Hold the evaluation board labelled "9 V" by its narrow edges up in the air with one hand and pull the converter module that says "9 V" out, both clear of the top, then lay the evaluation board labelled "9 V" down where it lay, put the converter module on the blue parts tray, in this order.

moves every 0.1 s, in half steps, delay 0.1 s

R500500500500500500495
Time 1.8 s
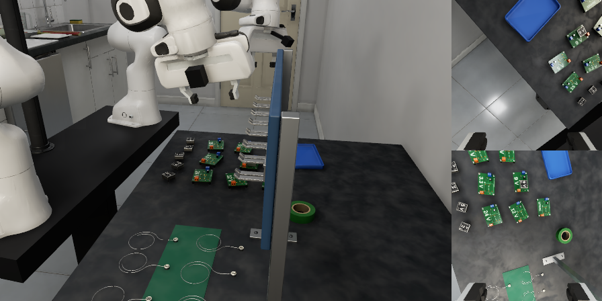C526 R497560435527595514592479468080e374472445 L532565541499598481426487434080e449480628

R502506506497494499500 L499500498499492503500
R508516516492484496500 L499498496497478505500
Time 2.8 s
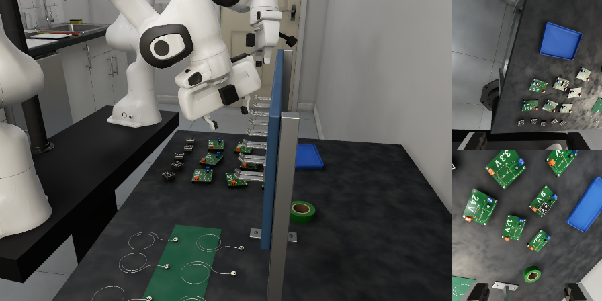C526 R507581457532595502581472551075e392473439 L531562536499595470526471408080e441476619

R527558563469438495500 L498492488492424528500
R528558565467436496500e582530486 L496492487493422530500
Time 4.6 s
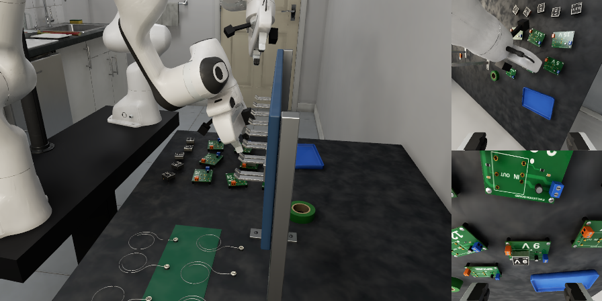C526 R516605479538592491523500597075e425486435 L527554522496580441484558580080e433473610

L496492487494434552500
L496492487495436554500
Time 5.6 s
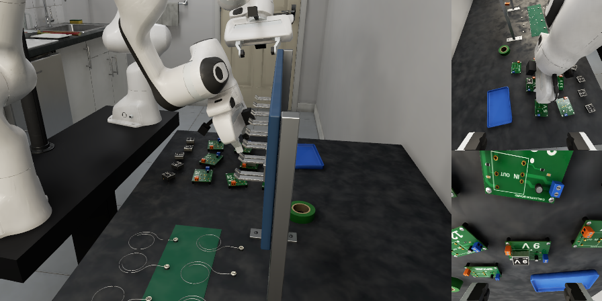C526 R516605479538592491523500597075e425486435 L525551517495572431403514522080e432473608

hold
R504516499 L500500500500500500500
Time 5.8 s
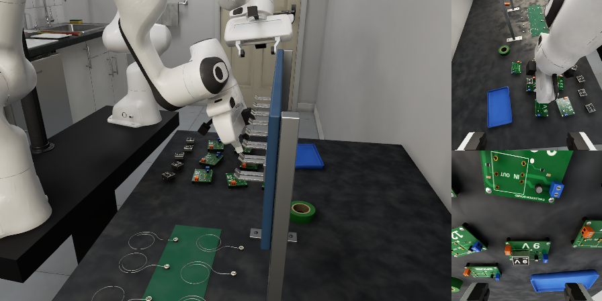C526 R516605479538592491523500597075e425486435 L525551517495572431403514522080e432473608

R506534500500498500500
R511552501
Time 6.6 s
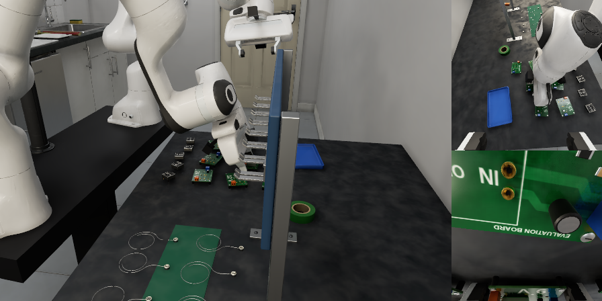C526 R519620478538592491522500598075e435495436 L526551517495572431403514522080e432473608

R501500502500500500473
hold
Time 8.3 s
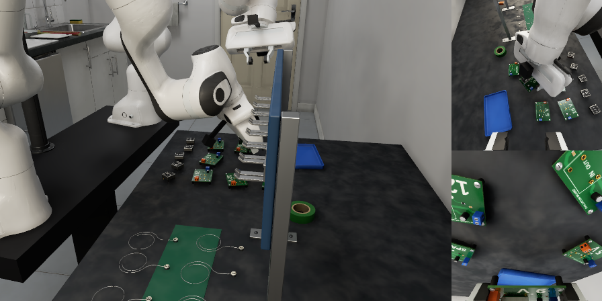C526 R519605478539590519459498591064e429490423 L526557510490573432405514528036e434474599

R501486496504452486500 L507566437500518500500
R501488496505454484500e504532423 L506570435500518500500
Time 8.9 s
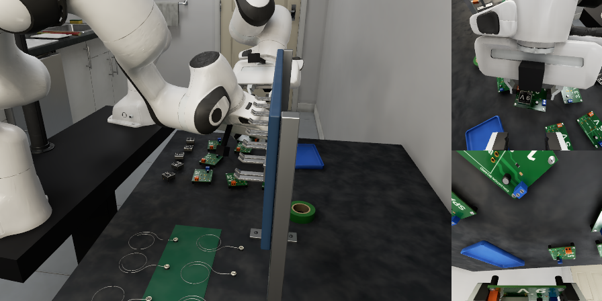C526 R520600476539582543418509556064e429500400 L526579489478573435412514546036e440487567

R501492497503482491500 L492528475
R500496500503492495500 L497510491
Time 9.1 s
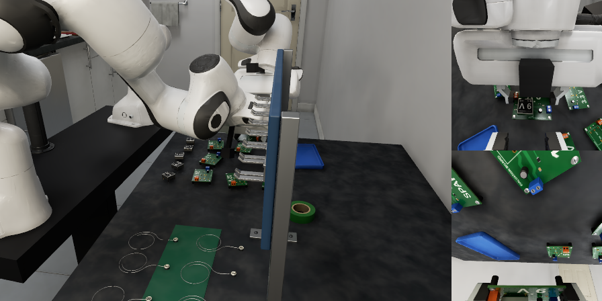C526 R520600476538579548413513548064e429504393 L525583485477573436413513547036e441490563

L499504498
hold
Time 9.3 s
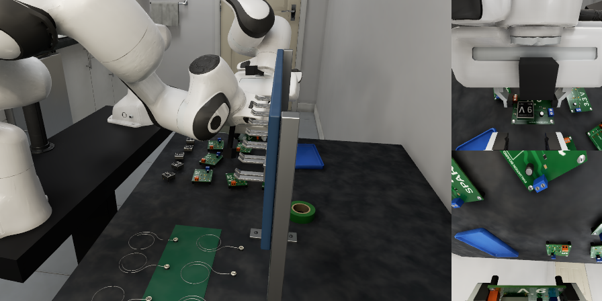C526 R520599476538578549412514546064e429506391 L525584485477573435412514546036e441491562

hold
L500500500
hold
L498506494
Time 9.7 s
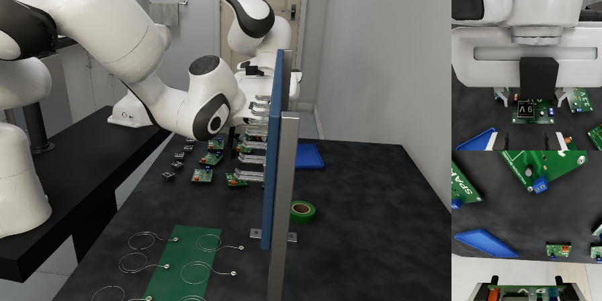C526 R520599476538578549412514546064e429506391 L525584485477573435412514546036e441491562

L494516483
L491528472e498520473
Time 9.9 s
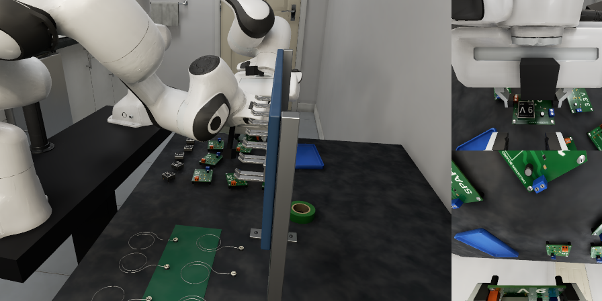C526 R520599476538578549412514546064e429506391 L525585484477573435412514546036e441491561

L487538462
L488538464
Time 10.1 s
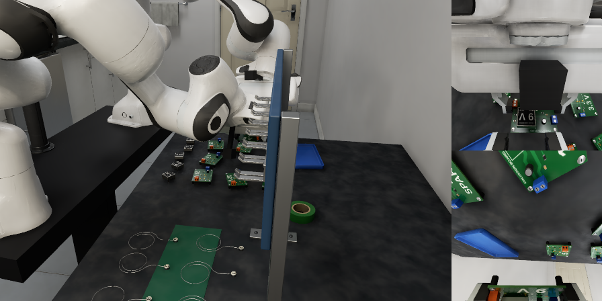C526 R520599476538578549412514546064e429506391 L524588481477573435412514546036e441493559

L492530477
L497516491
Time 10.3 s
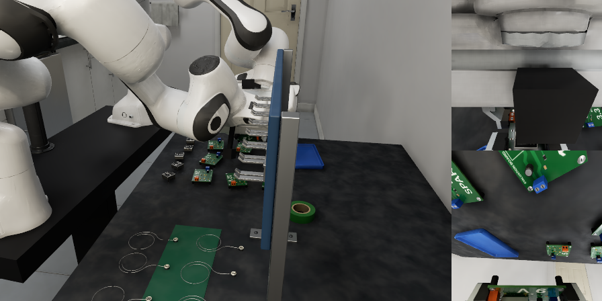C526 R520599476538578549412514546064e429506391 L522592477477573435412513546036e441496555

L499506496
hold
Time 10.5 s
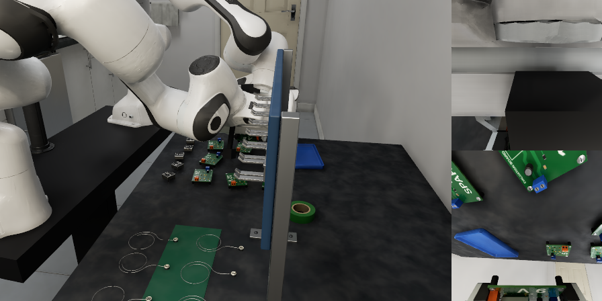C526 R520599476538578549412514546064e429506391 L522594475477573435412514546036e442497554

hold
L500500500500500500464
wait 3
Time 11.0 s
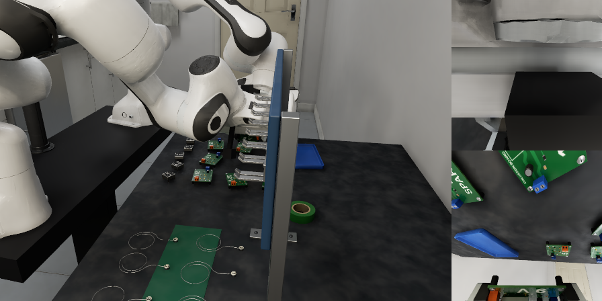C526 R520599476538578549412514546064e429506391 L522594475477573435412514546036e442497554

hold
hold
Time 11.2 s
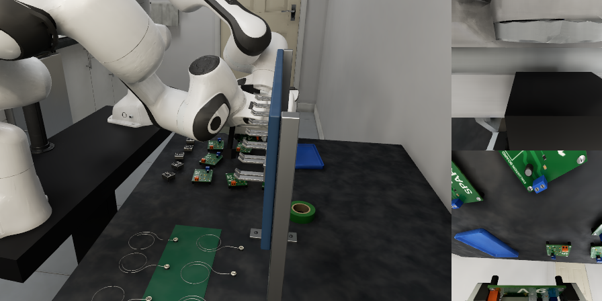C526 R520599476538578549412514546064e429506391 L522594475477573435412514546025e442497554

hold
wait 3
L500498500502500506500
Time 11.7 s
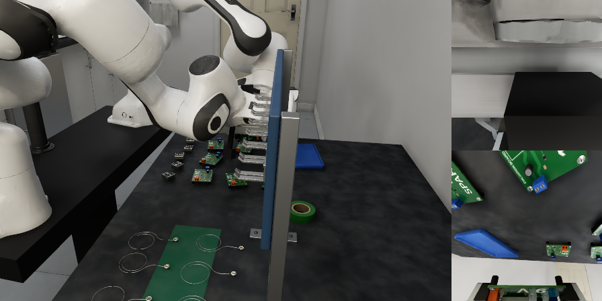C526 R520599476538578549412514546064e429506391 L522594475477573435412514546025e442497554

L499496498503498508500
L497494499499502496500
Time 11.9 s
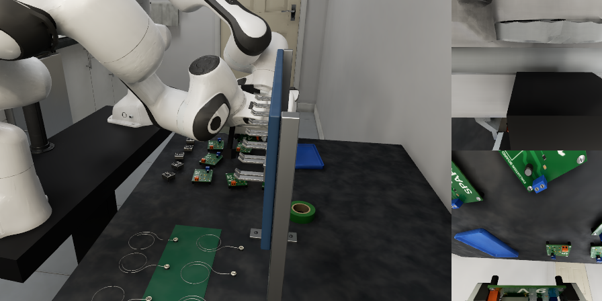C526 R520599476538578549413514546064e429506391 L522594475476573436412512546025e442498554

L496494499494504487500
L497494499499500498500
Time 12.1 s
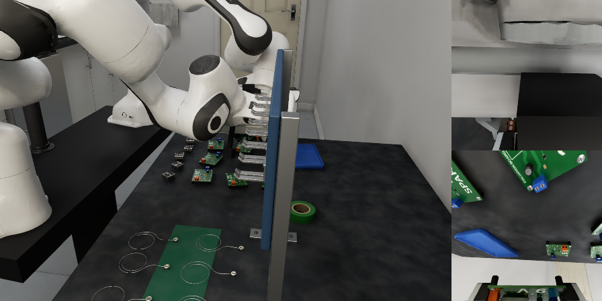C526 R520599476539578550413514546064e429506391 L522594475477573435412513546025e442497554

L499494498506498511500
L499494498501500502500
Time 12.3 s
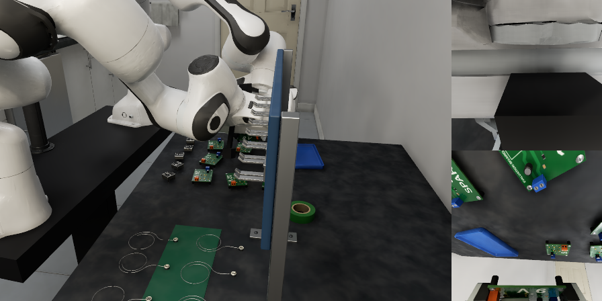C526 R520599476539578550412514546064e429506391 L522594475478573435412515546025e441497555

L496494499492504488500
L496492499496502493500
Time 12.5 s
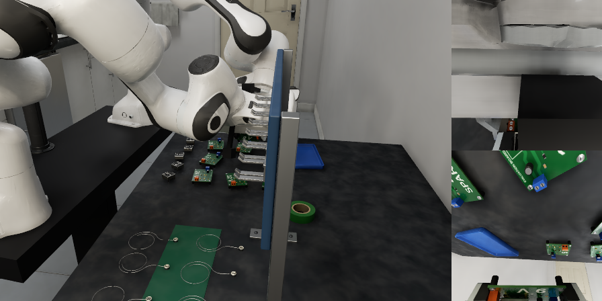C526 R520599476539578550413514546064e429506391 L522593475477573436412513546025e442497555

L497488497502500506500
R502504499498500501500 L498484494
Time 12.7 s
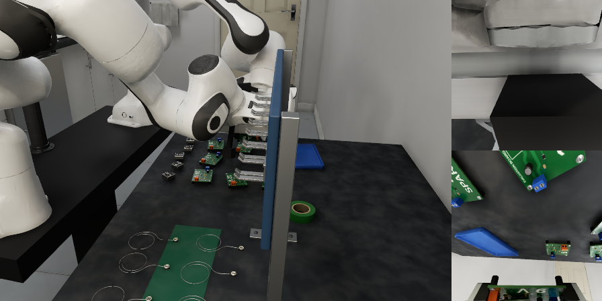C526 R520599476539578550412514546064e429506391 L521593475479572434413517547025e441496555

L497484497501500502500
hold
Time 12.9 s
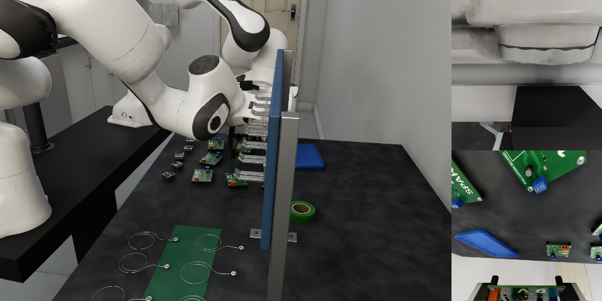C526 R520599476538578549412514546064e429506391 L521591475477572435413514547025e441496556

hold
L500500500
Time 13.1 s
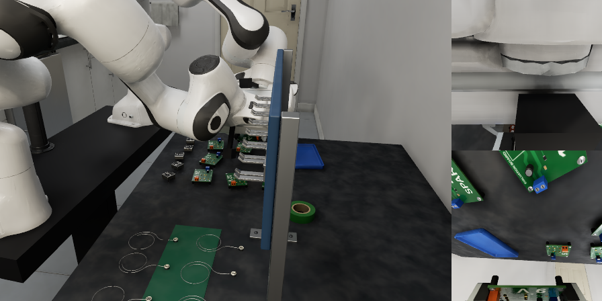C526 R520599476538578549412514546064e429506391 L521590475477572435413514547025e441495556

hold
L501498502
R500502500499506504500 L504488511
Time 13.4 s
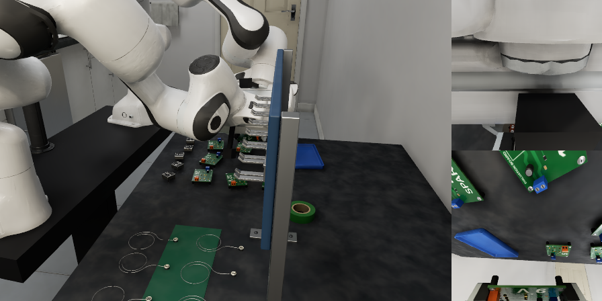C526 R520599476538578549412514546064e429506391 L521590475477572435413514547025e441495556

R499506503499514509500 L511478522500498500500
R499510504498524513500 L531476536501490502500e500490513
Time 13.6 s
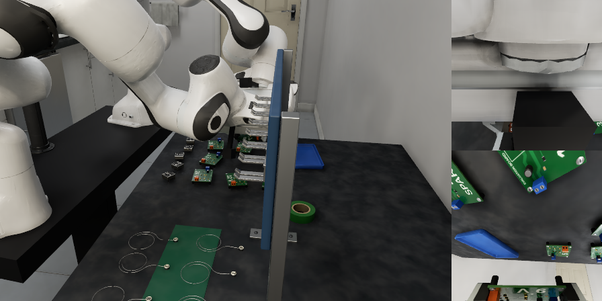C526 R520599476538579548413513548064e429505392 L521589475477572435413514547025e441494557

R501512502497534518500 L550488543501482504500
R499514503496540518500 L570514534500472506500
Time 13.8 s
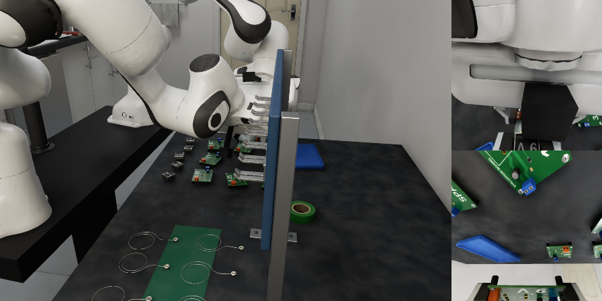C526 R520601477538581545417509555064e430502397 L524586479479572435411513543025e441493559

R499514503496544518500 L583544523499464509500
R499514503495546516500 L585560516497462509500
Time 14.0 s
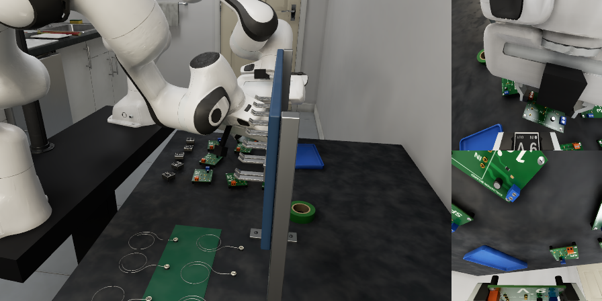C526 R520602477539584538427503568064e430497405 L532587483484572433407511534025e443494558

R499514503495546516500e498476564 L588558517494460508500
R499514504496546514500 L583554517494460506500
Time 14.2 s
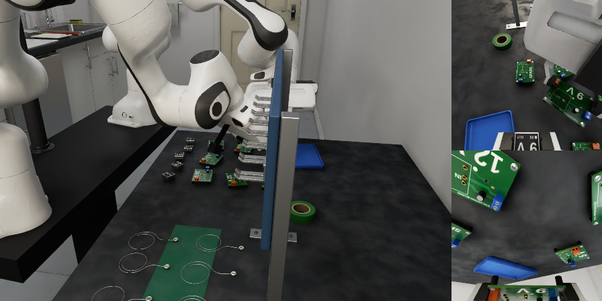C526 R520604477539587530440499580064e430494414 L541594485491571430402507520025e448500555

R500514500496546512500 L576552515492464507500e537552479
R497512505494546508500 L558540510494474506500
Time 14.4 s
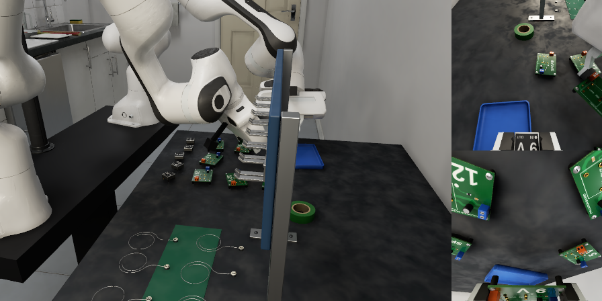C526 R520606477539590522456497590064e430492420 L551600487499570428400504505025e453506553

R499512503496548506500 L538526506495482504500
R497514503497548505500 L518510503
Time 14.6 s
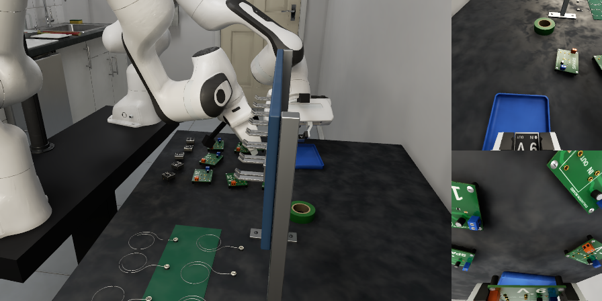C526 R520607477539591513473497596064e429490426 L558604488504568427400501495025e456511551

R497516503497548503500 L504504501
R499520504496544501500
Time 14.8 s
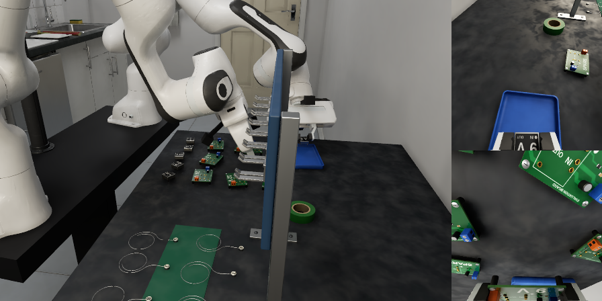C526 R519609478539592505492498600064e429490431 L560606489507567426400500491025e457512551

R499522504496538499500
R498532501498524501500
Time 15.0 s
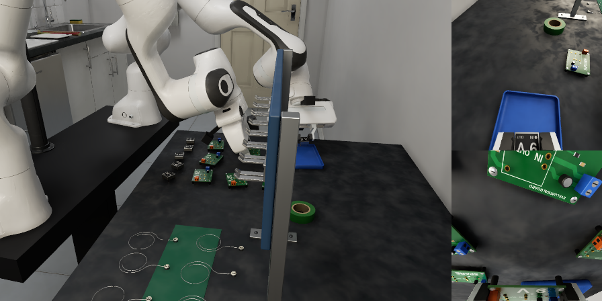C526 R519611478539592497510499599064e429490435 L560606489507567426400500490025e458512551

R498536501498510501500
R499536498
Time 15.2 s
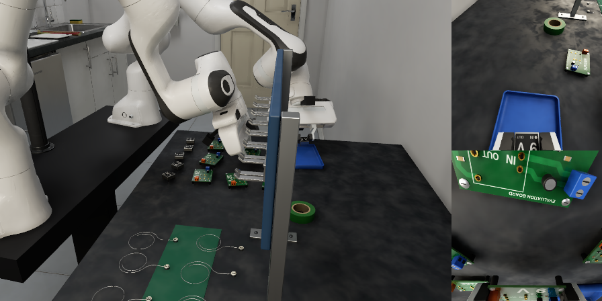C526 R519614478538592492521500598064e431492437 L560606489507567426400500491025e458512551

R499528503500500500511e518516498
R501514502
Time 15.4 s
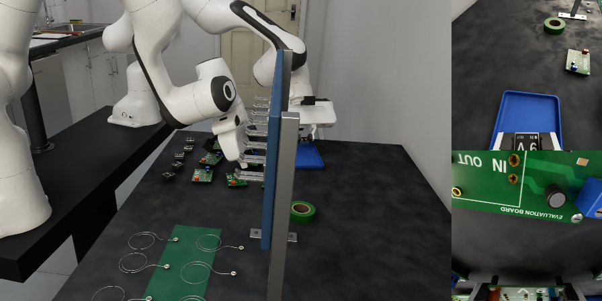C526 R519618478538592491522501598064e433494438 L560606489507567426400500491025e457512551

hold
R500502500 L500500500
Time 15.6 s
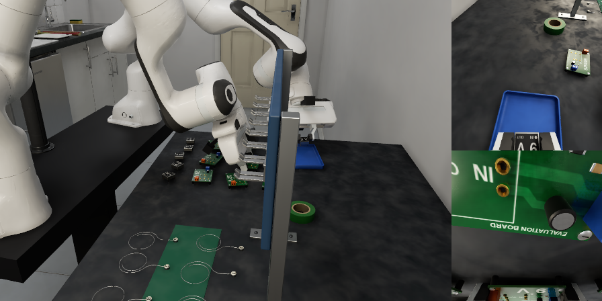C526 R519620478538592491522500597070e434495438 L560606489507567426400500491025e457512551

hold
hold
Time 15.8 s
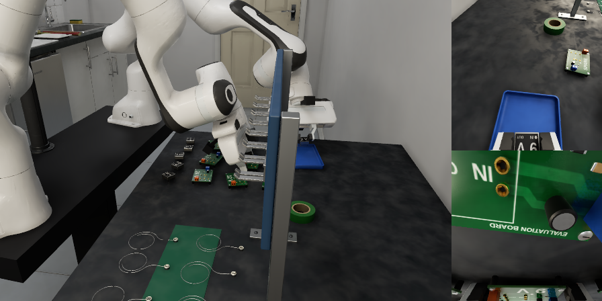C526 R519620478538592491522500598075e435495438 L560606489507567426400500491025e458512551

hold
R497484499 L500512500
R494464500 L500524500
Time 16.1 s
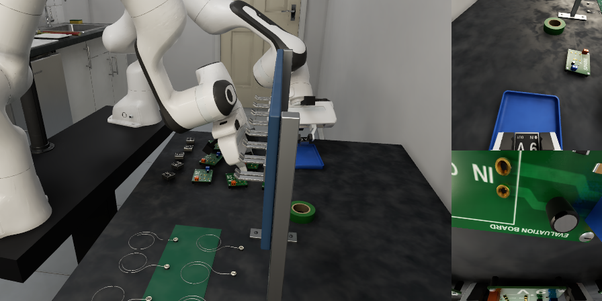C526 R519620478538592491522500598075e435495438 L560606489507567426400500491025e458512551

R489436504 L500534500
R483420506500500500500 L500536500
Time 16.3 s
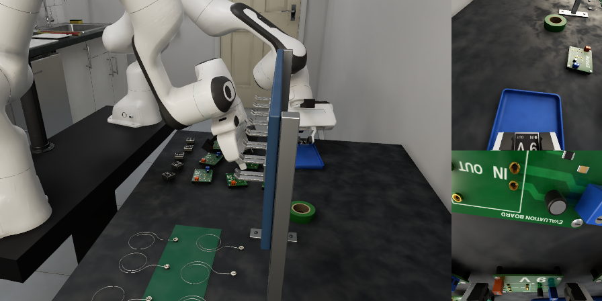C526 R519616478538592491522500598075e432492437 L560609489507567426400500491025e458514550

R480410504 L498534501
R478414505 L500522500
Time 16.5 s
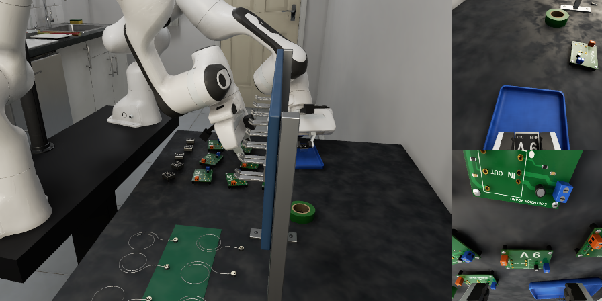C526 R517607479538592491522500598075e426487437 L560613489507567426400500491025e460516550

R480432504 L501510502
R486456502 L500502500500500500519
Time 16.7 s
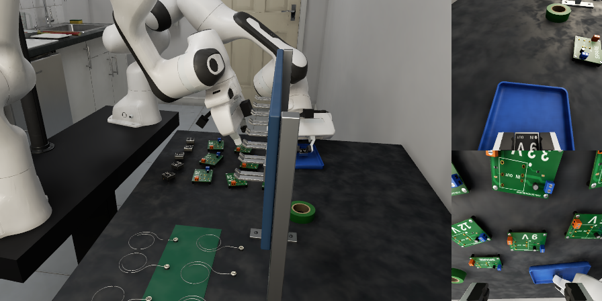C526 R514597479538592491522500598075e418482437 L560615489507567426400500491025e460518549

R494480500
hold
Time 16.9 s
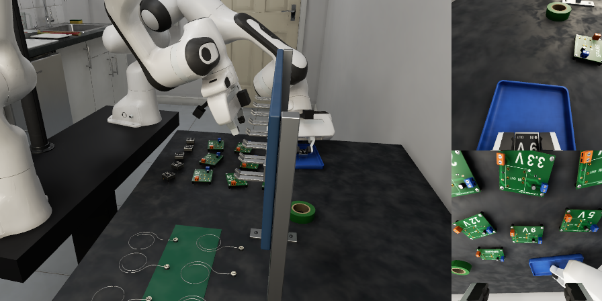C526 R513592480538592491522500598075e413480437 L560616489507567426400500491025e460518549

hold
hold
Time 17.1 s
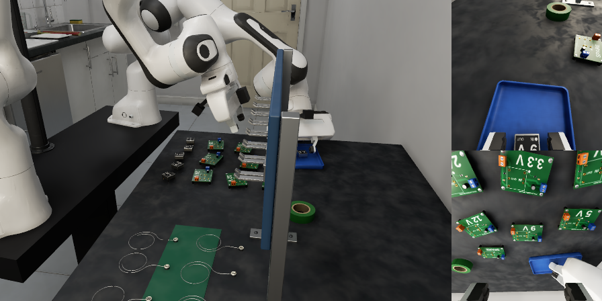C526 R512591480538592491522500598075e412479437 L560616489507567426400500491044e460518549

hold
L499486504
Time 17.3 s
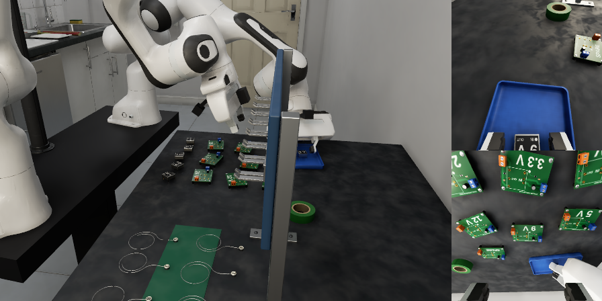C526 R512591480538592491522500598075e412479437 L560616489507567426400500491044e460518549

L498468513e489478504
L497446524
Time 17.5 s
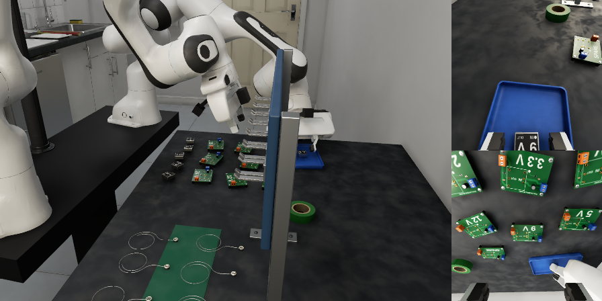C526 R512592480538592491522500598075e412479437 L560613490507567426400500490044e460517550

L496432533
L497422543
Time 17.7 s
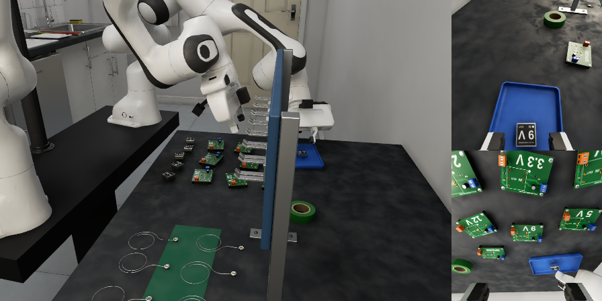C526 R512592480538592491522500598075e412479437 L560607493507567426400500490044e458513551

L495428544
L497446535501500502500
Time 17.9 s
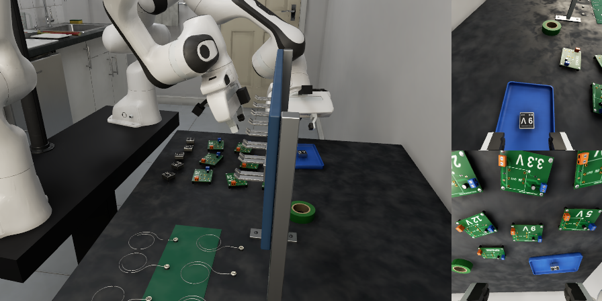C526 R512591480538592491522500598075e412479437 L559598498508567426400501490044e456506555

L499464521e487478513
L499482511
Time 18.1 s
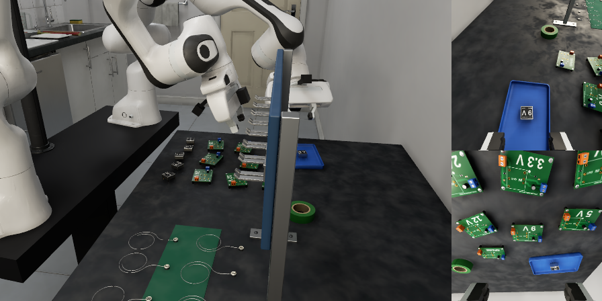C526 R512591480538592491522500598075e412479437 L559593501508567426401500490044e454501558

hold
hold
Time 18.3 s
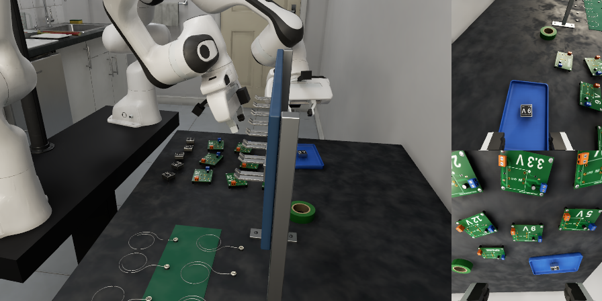C526 R512591480538592491522500598075e412479437 L559591502507567426400500490044e453500558

hold
hold
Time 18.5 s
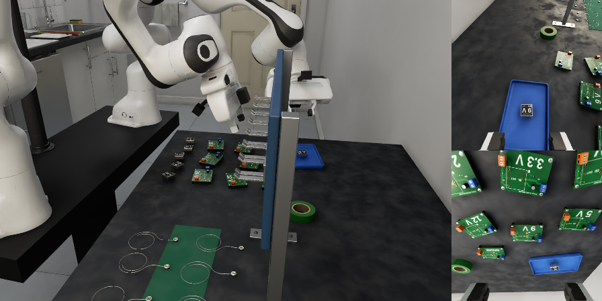C526 R512592480538592491522500598075e412479437 L559591502507567426400500490044e453500558

hold
hold
